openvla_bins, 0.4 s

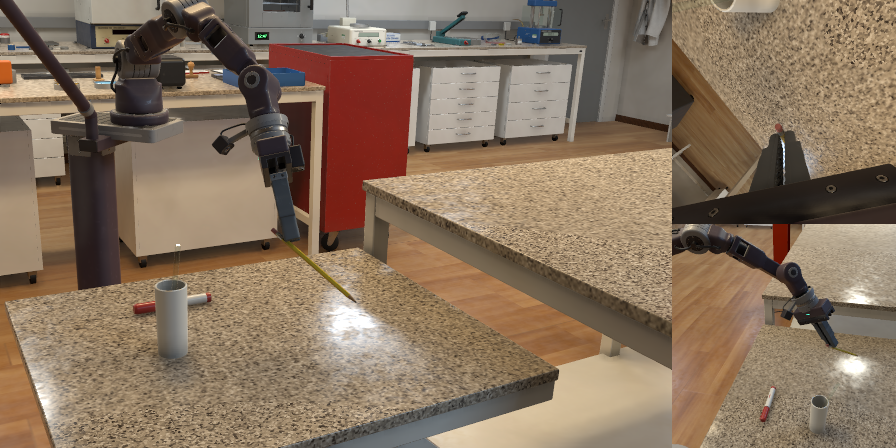R -71 15 1200, 22 95 -20, -5 22 97, 6. Camera 552, 4 -95 -30

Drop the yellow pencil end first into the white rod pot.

104 104 113 124 75 158 1
